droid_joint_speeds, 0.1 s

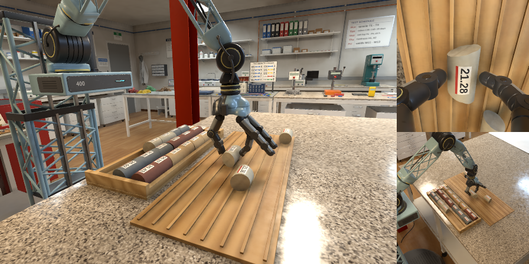R joints 10 50 15 101 -24 30 21, 743 15 55, 4 -1 -100, 100 -1 4, 46, tips 0 -36 175, 30 124 157, 0 34 178, -30 124 157. Torso joints 674. Base. Camera 931 -636 301, -41 87 -27, 91 42 -3

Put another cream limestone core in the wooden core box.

[0.00, 0.01, 0.00, -0.01, 0.00, -0.01, 0.00, 0.69, 0.000, 0.000, 0.000, 0.000, 0.000, 0.000, 0.000, 0.000, 0.000, 0.000, 0.000, 0.000, 0.000, 0.000, 0.000, 0.00]
